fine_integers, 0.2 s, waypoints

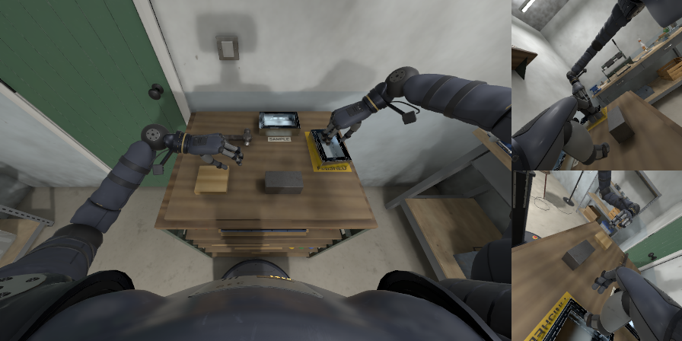R 551 -283 174, 8 0 -100, -16 99 -1, 43, tips 15 18 124, 24 76 125, 7 76 125, -10 41 65, -22 40 58. L 446 79 172, 0 -56 -83, 0 83 -56, 45, tips 15 -17 124, 23 -77 126, 6 -77 125, -10 -40 66, -22 -39 60. Base. Head 0 56. Camera 121 0 615, 56 0 -83, 0 -100 0
55056,-28323,17386,-2524,30530,-56,4292,1497,1816,12406,2410,7601,12515,650,7616,12526,-976,4090,6480,-2160,3976,5781,44573,7885,17203,-47,30029,-9159,4494,1495,-1687,12423,2346,-7687,12553,632,-7674,12514,-958,-4004,6599,-2164,-3864,5968,0,0,0,14,9774

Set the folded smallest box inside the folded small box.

50862,-28230,19270,-2547,30589,9,4477,1514,1722,12377,2408,7659,12512,597,7635,12523,-975,3991,6630,-2140,3978,5796,44609,7924,17200,-52,30028,-9150,4488,1503,-1677,12424,2367,-7660,12481,628,-7682,12510,-961,-4000,6595,-2147,-3858,5968,0,0,0,25,9763
